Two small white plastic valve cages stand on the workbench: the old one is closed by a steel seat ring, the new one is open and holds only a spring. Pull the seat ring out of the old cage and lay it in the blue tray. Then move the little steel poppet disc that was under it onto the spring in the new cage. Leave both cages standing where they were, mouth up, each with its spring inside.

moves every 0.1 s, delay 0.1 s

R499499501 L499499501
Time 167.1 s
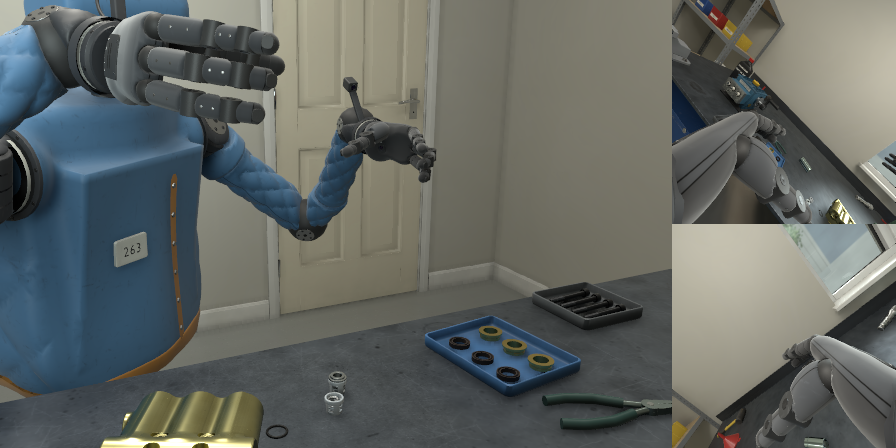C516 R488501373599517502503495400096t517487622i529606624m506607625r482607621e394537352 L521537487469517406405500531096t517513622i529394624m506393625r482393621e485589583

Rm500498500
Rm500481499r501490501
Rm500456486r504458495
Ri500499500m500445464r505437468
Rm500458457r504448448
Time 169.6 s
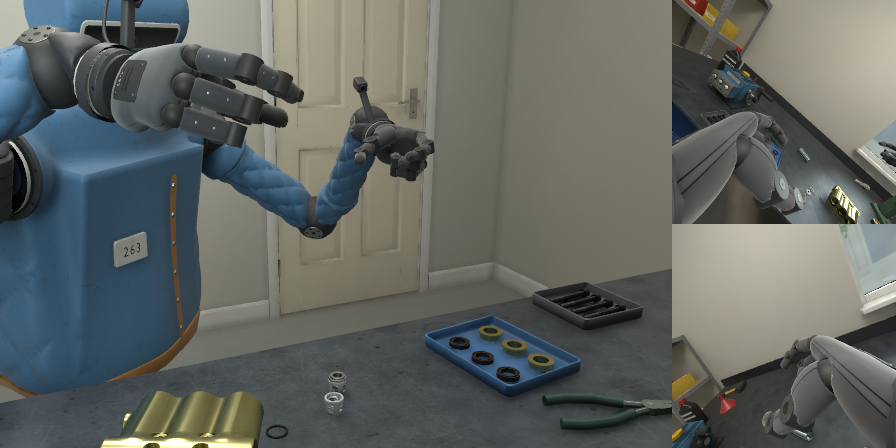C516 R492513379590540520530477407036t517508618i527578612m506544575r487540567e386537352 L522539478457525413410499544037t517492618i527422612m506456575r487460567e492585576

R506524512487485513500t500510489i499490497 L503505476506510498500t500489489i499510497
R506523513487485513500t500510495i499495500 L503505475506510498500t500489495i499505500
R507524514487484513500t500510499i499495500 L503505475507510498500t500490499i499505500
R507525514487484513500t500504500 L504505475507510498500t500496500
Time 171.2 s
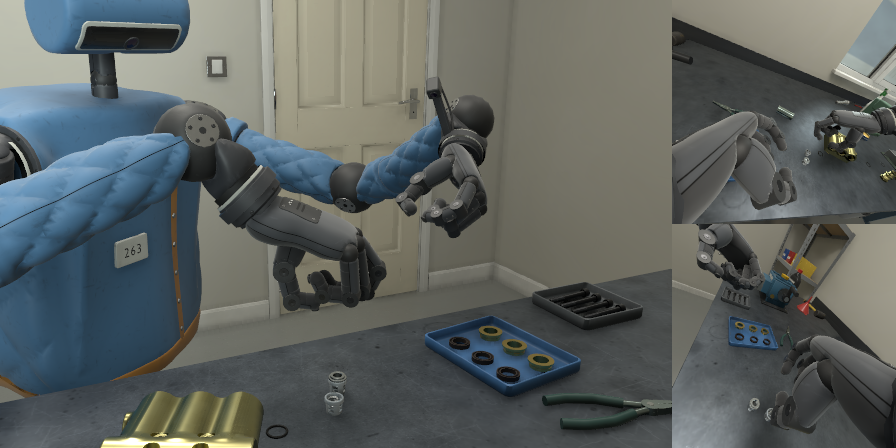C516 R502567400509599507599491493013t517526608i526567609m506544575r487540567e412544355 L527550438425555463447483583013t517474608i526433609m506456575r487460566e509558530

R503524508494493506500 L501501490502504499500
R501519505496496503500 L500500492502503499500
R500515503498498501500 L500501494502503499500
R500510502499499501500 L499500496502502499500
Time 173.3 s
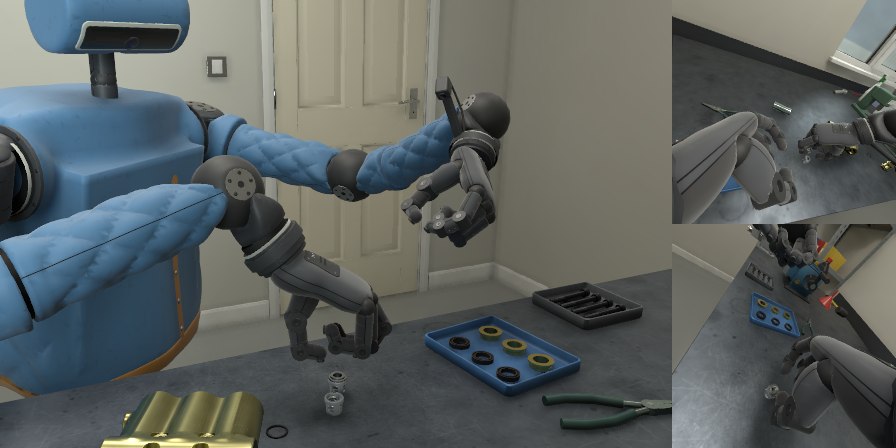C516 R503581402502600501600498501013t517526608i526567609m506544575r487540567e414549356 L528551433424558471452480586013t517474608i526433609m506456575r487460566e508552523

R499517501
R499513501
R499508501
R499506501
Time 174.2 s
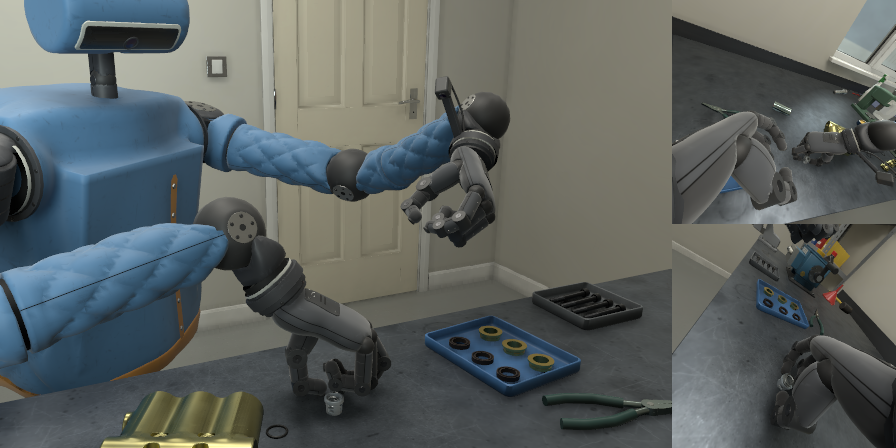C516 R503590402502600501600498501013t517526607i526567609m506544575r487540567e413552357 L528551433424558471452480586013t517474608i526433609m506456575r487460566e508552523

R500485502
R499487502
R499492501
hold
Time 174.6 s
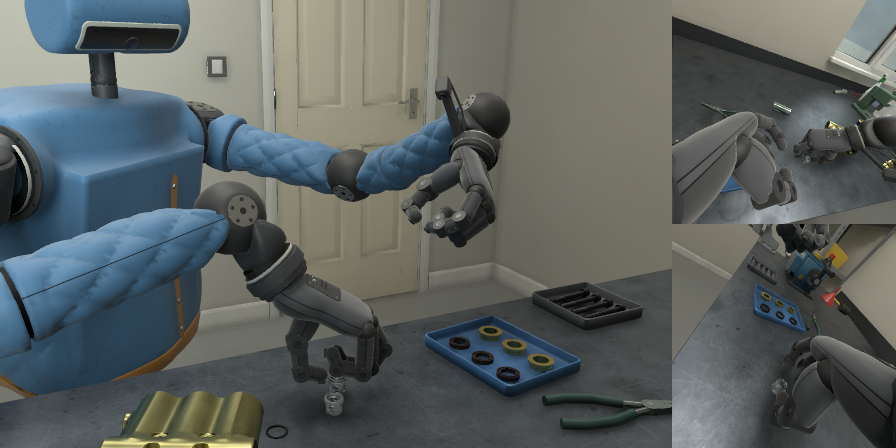C516 R503585402502600500600498501013t517526608i526567609m506544575r487540567e414550356 L528551433424558471452480586013t517474608i526433609m506456575r487460566e508552523

hold
Rt500503500i500497500
Rt500505500i500495500
hold
Ri500495500
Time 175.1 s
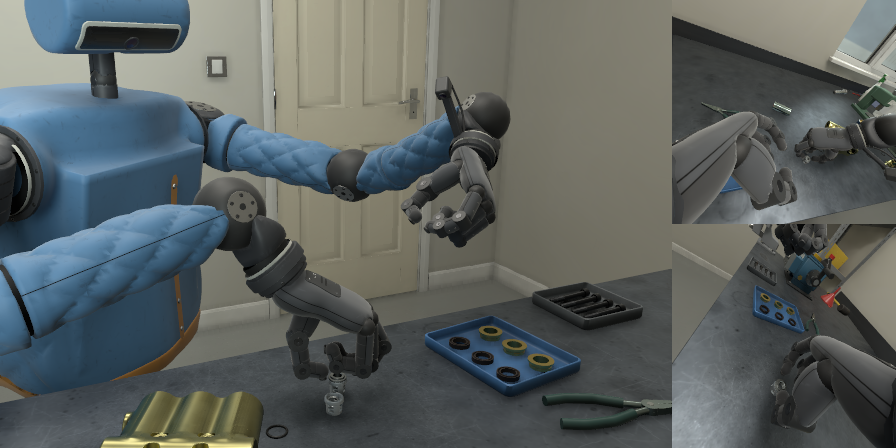C516 R503585402502600501600498501008t517529608i526564609m506544575r487540567e414550356 L528551433424558471452480586013t517474608i526433609m506456575r487460566e508552523

Ri500495500
Rt500501500i500495500
Rt500502500i500495500
Rt500503500i500495500
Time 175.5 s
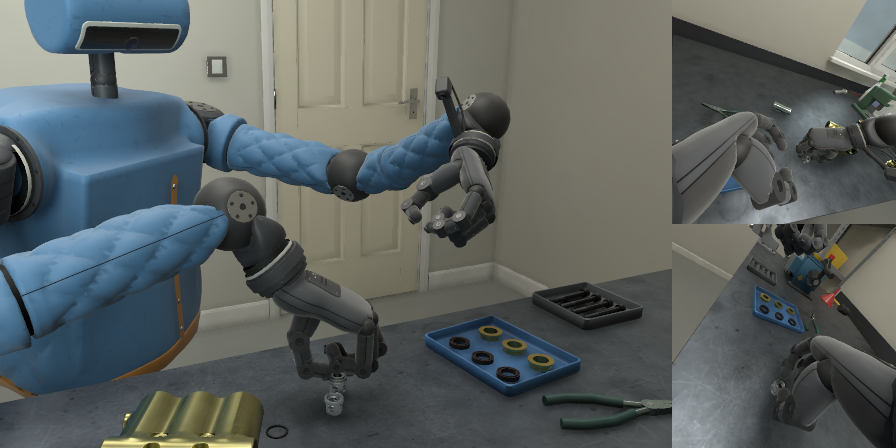C516 R503585402502600501600498501003t517531608i525558609m506544575r487540567e414550356 L528551433424558471452480586013t517474608i526433609m506456575r487460566e508552523

Rt500501500i500499500
Rt500501498i500498498m500500499r500500499
Rt501503498i500497497m500500497r500500497
hold
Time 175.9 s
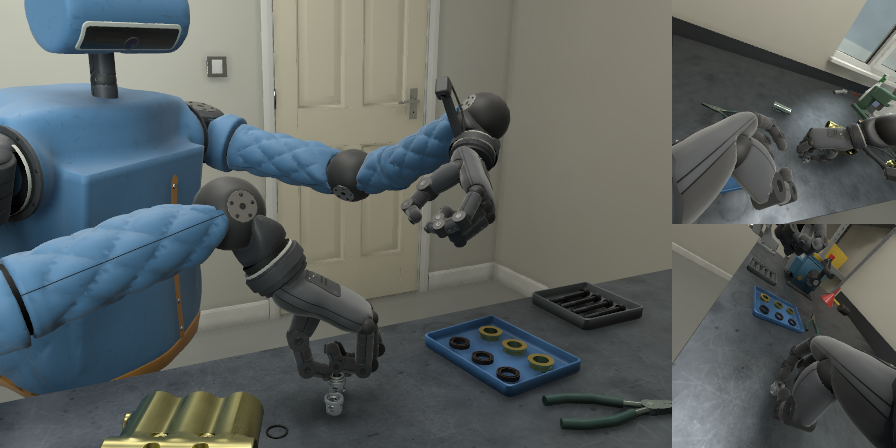C516 R503585402502600501600498501003t517531608i525557609m506544575r487540566e414550356 L528551433424558471452480586013t517474608i526433609m506456575r487460566e508552523

Rt501505498i500496498m500500497r500500497
R499499502m500500497r500500497
R500500502m500500497r500500497
R500501501m500500497r500500497
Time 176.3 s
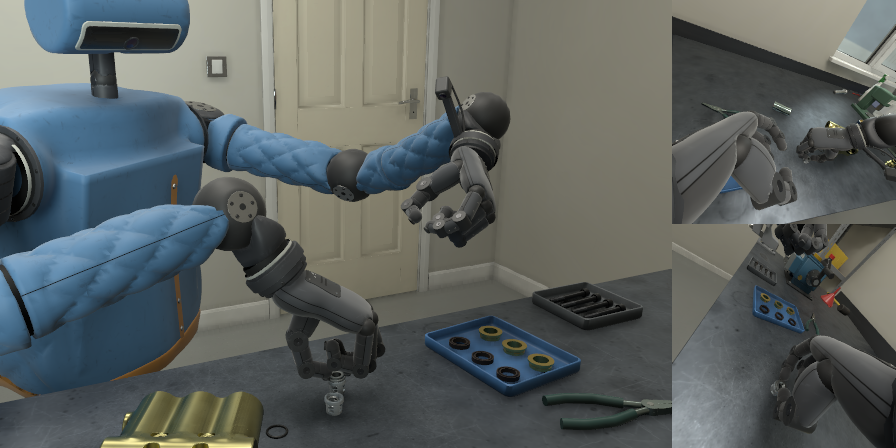C516 R503585402502600501600498501003t517531607i525557609m506544571r487540562e414550357 L528551433424558471452480586013t517474608i526433609m506456575r487460566e508552523

R499501501
R499501501t501504499m500500497r500501498
hold
hold
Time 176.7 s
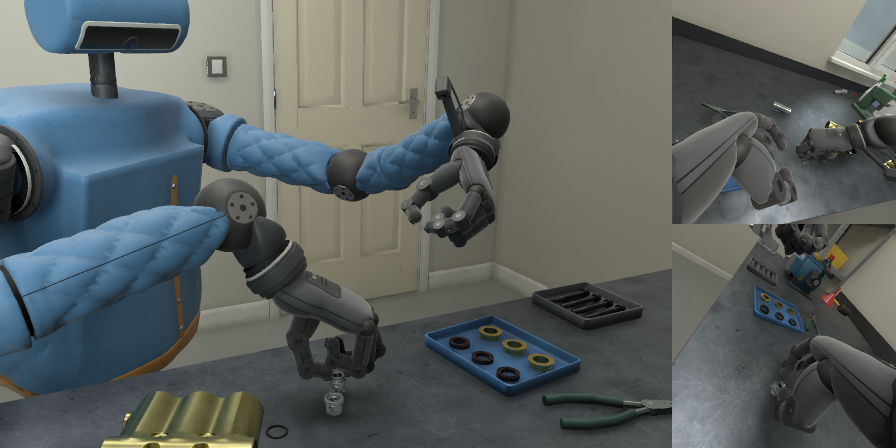C516 R503585402503600501600497501003t517531607i525557609m506544567r487541559e414550357 L528551433424558471452480586013t517474608i526433609m506456575r487460566e508552523

Rm500500498r500501499
R499497501t501507498i499494497 L500497497
R499490502500500499500t501508498i499493497r500501498 L502495491
R501478503501500497500m500501499 L501495484
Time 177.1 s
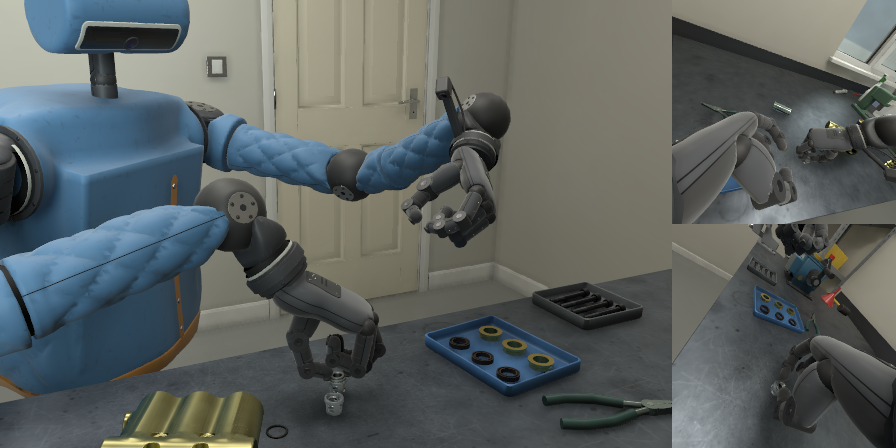C516 R503584402502600501600498501003t517531608i525557609m506544565r487542558e414550356 L528551432423557471452480586013t517474608i526433609m506456575r487460566e507550521

R503467505502501494500m500501499 L497497478
R508458511505501488500 L492500477e493484481
R514451518508501480500 L488504481e496491490
R518452521510502476500 L487506488e498499497
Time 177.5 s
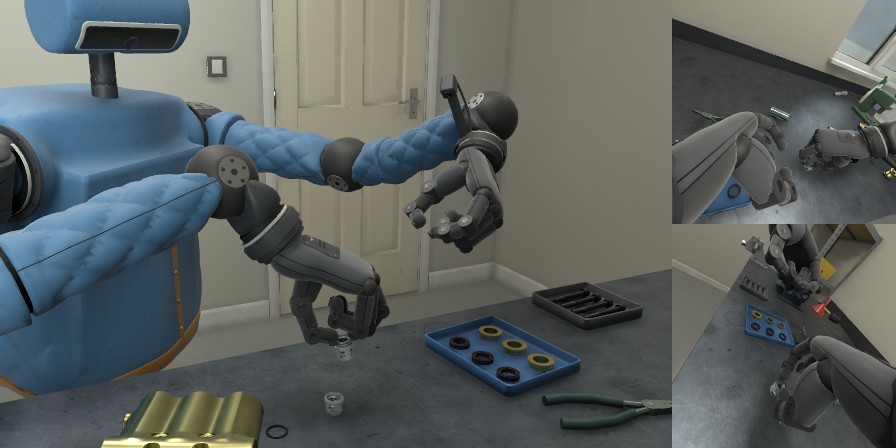C516 R507569405516598506599484500003t517532608i525557609m506545564r486542557e414547356 L527551422423557471453480586013t517474608i526433609m506456575r487460566e505544514

R519460523510502475500 L487506492e500503500
R517470521509502477500 L488505495e501503502
R513479516508502481500 L489504497e501503502
R508486511505501487500 L491503498e500502501
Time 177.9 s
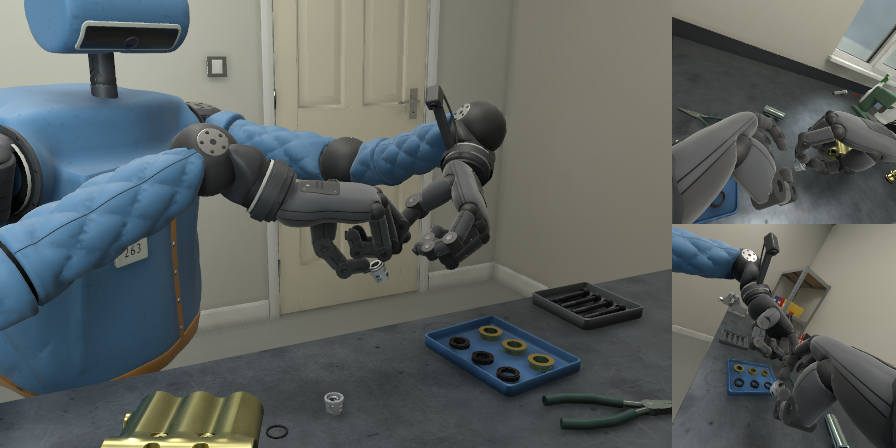C516 R516554414549585518587452492003t517532608i525557609m506545564r486542557e416551357 L522554418424558471452480586013t517474608i526433609m506456575r487460566e506546515

R503493506502500494500 L492503499
L494502500
L495502500
L496501500
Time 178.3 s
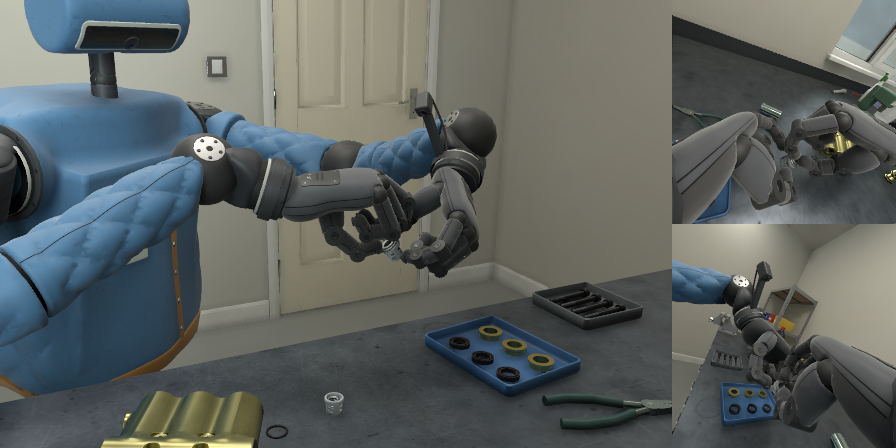C516 R517551416556580521583445490003t517532608i525557609m506545564r486542557e416552358 L519555417424558471452480586013t517474608i526433609m506456575r487460566e506547516

hold
hold
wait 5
L499498502t500495500i499505500
L500498503
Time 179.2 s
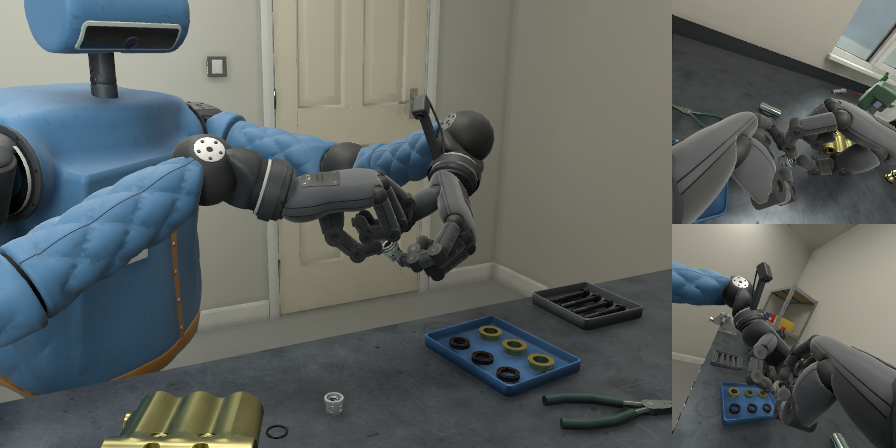C516 R517551416556580521583445490003t517532608i525557609m506545564r486542557e416552358 L518556417424558471452480586013t517474608i526433609m506456575r487460566e506548516

Li499505500
Rt502508496i499492495m500500499 Lt500503500i499505500
Li499505500
Li499505500
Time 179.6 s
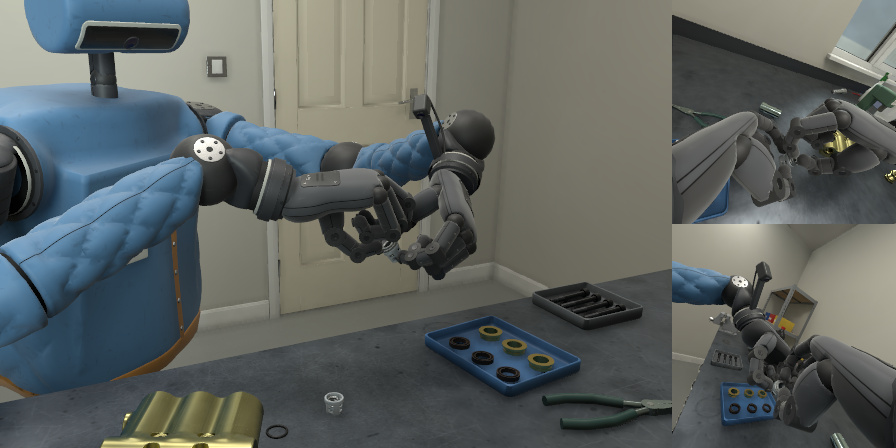C516 R517551416556580521583445490003t517532608i525557609m506545564r486542557e416552358 L519556417424558471452480586007t517472608i525440609m506456575r487460566e506548516

Li499505500
Lt501498499i500502498
Lt501490497i499507495m500500498r500500498
R499499501 Lt502483493i499514490m500500497r500500497
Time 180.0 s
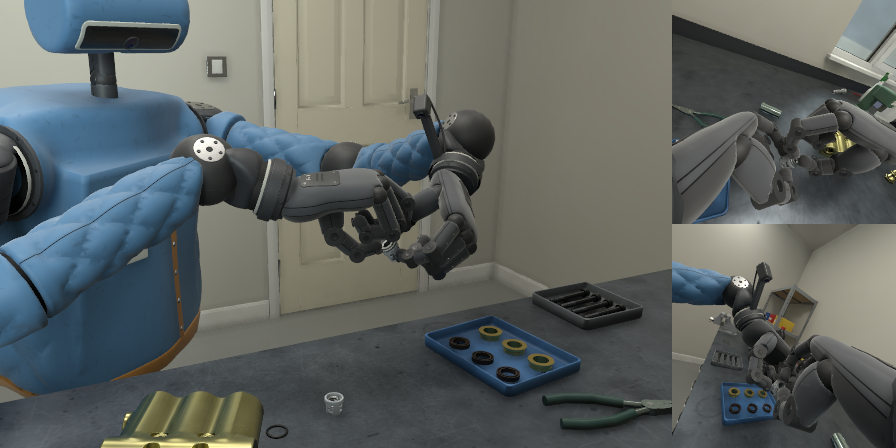C516 R517551416556580521583445490003t517531608i525557609m506545563r486542557e416552358 L519556417424558471452480586006t517473607i525444609m506456575r487460566e506548516

Lt503479490i499518487
Lm500500497r500500497
Rt502510495i499490494m500500501 Lt504478489i498521485m500500497r500500497
Rt504517491i499484490m500499502r500500501 Lm500500497
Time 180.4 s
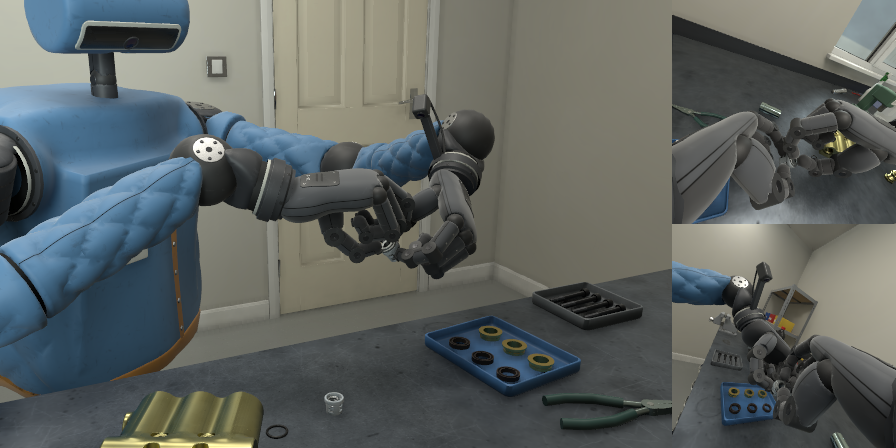C516 R517551416556580521583445490003t517531608i525557609m506545563r487542557e416553358 L519556417424558471452480586003t516469607i525444609m506456571r487460563e506548516

Rt505523487i499480485 Lm500500497r500500497
Rm500499500r500501500 Lm500500497
Rt505525485i499479484m500501499
R499497500 Lm500500497r500499498
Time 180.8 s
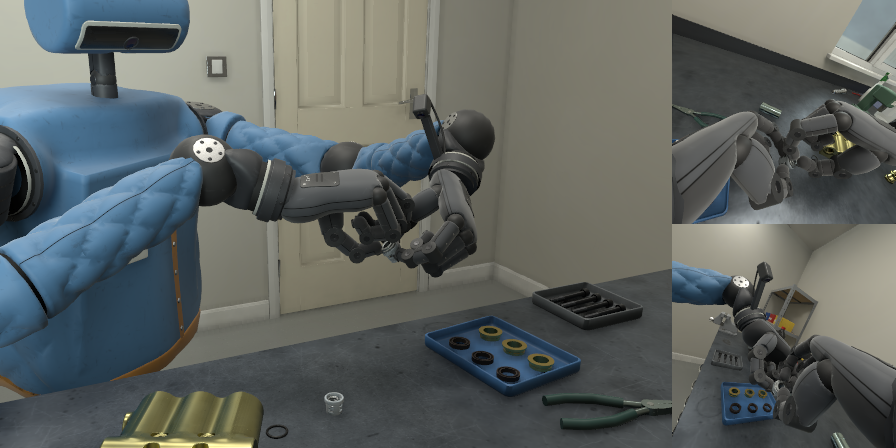C516 R517551416556580521583445490002t517531609i525556609m506544565r486543557e416553358 L519556417424558471452480586002t515469607i525444609m506456567r487460559e506547516

R499496500r500500499
R498496500
R498496500 Lm500499498r500499499
hold
